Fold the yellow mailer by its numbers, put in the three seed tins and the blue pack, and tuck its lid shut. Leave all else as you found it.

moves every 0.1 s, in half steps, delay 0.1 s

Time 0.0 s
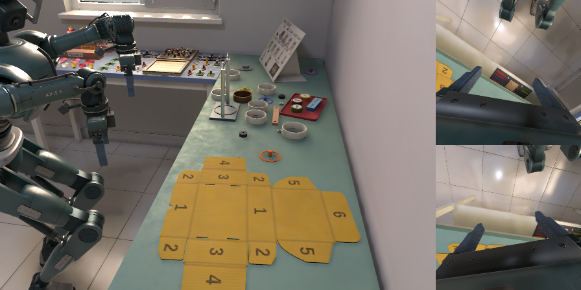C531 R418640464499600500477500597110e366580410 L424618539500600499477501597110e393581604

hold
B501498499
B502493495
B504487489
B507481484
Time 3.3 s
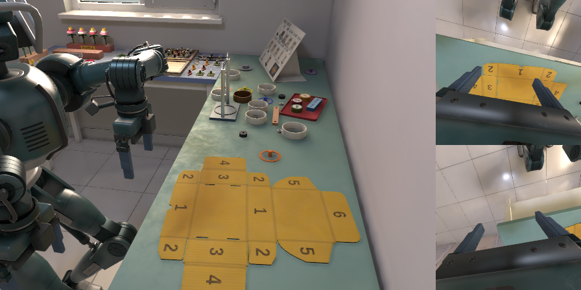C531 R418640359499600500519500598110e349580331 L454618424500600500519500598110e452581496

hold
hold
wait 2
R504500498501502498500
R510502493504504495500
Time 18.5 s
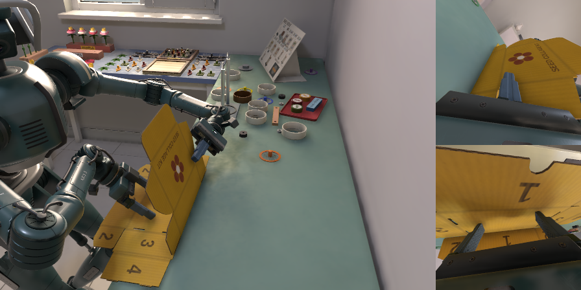C531 R454667442567574511483500599110e421618362 L480644464460520411435425513000e442628555

L515500497496496495500
L550480498481484478500
L574482499475488453500
R502534494500500507500 L587502499479494436500
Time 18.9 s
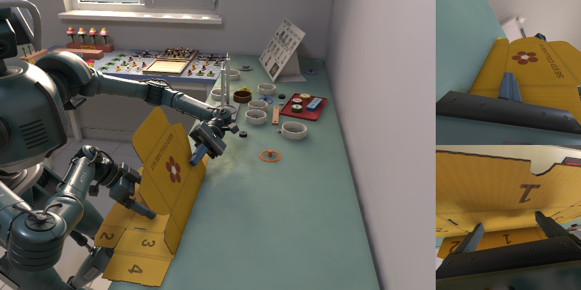C531 R454667442567574511483500599110e421618362 L485644464464520409427433514000e443629553

L587524501482498431500
R501534496 L568530504487500445500
L536520502495500474500
hold
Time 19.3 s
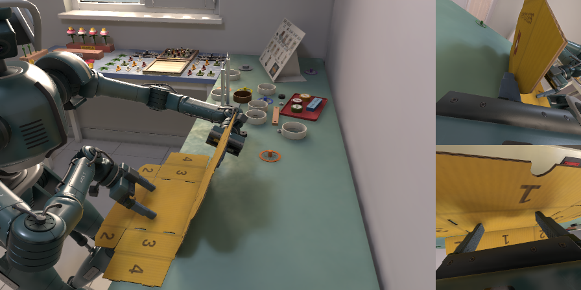C531 R454667443567573512483500598110e421619361 L500648465474523406406471519000e447631545

hold
L503502500500498500500
hold
L501502498500500500500
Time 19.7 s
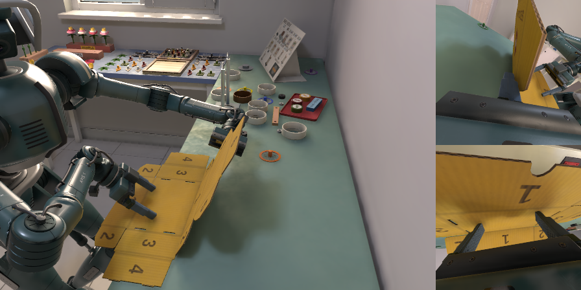C531 R454667443567573512483500598110e421619361 L501648465475523406406472518000e446631545

hold
hold
R501506498499500504500 L510504536509502492500
R494486501499502504500 L517506573519504482500
R459484511500512523500e519490525 L518506592524502478500
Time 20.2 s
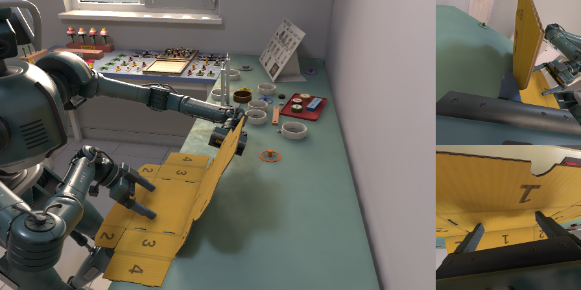C531 R454667442566574512483500598110e421618361 L501649467475526407405474518000e446630546

R419494521502524547500e529500548 L515504589524504478500
R400506524500528558500e527516556 L516506588523504480500
R396510524500530563500e526510555 L515506582523504480540
R396510524500530563500e525490547 L502502557523502480540
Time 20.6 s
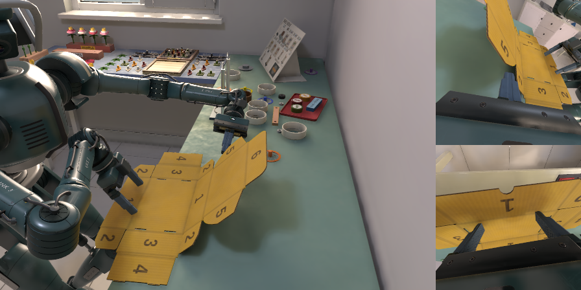C531 R436666447539592503500497600110e427619373 L505650489480549415402488517000e444621556

R405514522499528557500e516500538 L486500527523498483540
R445526513499518534500 L481498515524496485540
R488538503 L480498513524496485540
R525528497 L479498511524498485540
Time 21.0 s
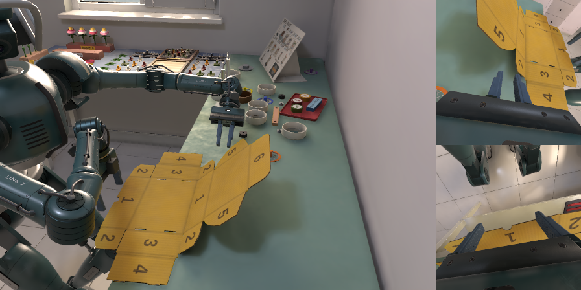C531 R421669451507600498517500599110e429620378 L503649496487564424401497515028e441618563

R549508492 L474498510522498484540
R569500490501502498500 L467500507522496484540
R577500489 L462504504519494485535
R569498490 L457506500517494485500
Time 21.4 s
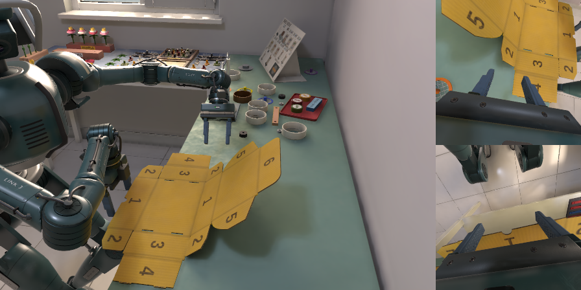C531 R432672449507600499518500598110e428620375 L496649498499578438401508512069e433613572

R549496492500500500500 L455506496515496487500
R518490496 L453506492513496490500
R497482498 L455508490510496490500
R510466490 L455508490510496490500
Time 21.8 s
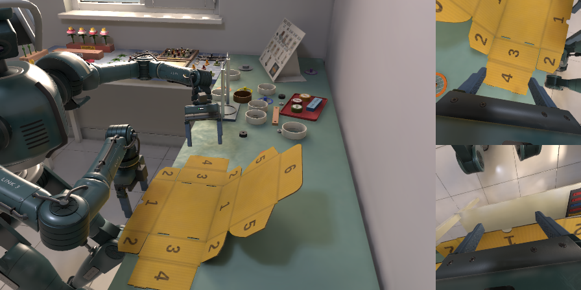C531 R441671447507600499518500598110e428618374 L486650497509584447402517509090e428611578

R538456474 L453508489509496492500e482484517
R563470458e492470471 L455508490507496490500e482488514
R577488449500502497500 L455506490509496489500
R585498445 L453508489510496490500
